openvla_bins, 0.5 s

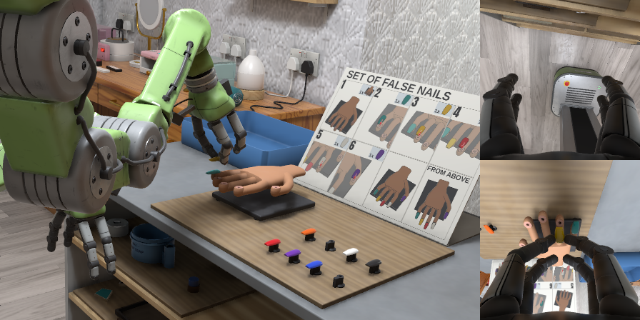R -28 -18 1276, 26 81 53, -64 -27 72, 11, tips 18 -14 147, 18 14 146, -18 12 145, -18 -11 145. L -306 184 1245, -7 96 29, 72 25 -65, 126, tips 18 74 147, 18 -74 147, -18 -74 147, -18 74 147. Base. Camera 1246, 7 -95 -29

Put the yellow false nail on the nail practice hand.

126 149 133 128 133 128 0 128 129 128 128 129 129 128 128 128 128 128 128 128 128 128 128 128 128 255 128 128 128 128 128 128 128 128 128 128 128 128 128 128 128
